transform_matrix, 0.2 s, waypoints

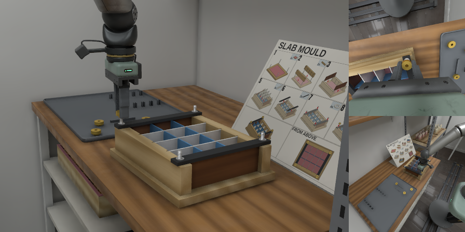R 490 34 119, 0 0 -100, 9 100 0, 25. Base. Camera 128 -878 400, 46 84 -29, 88 -48 2
matrix: -0.996 0.092 0.003 0.490 0.092 0.996 -0.002 0.034 -0.003 -0.002 -1.000 0.119; gripper: 0.025
base: 0.000 0.000 0.000

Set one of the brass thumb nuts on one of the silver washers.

matrix: -0.996 0.093 0.002 0.490 0.093 0.996 -0.002 0.034 -0.003 -0.001 -1.000 0.113; gripper: 0.000
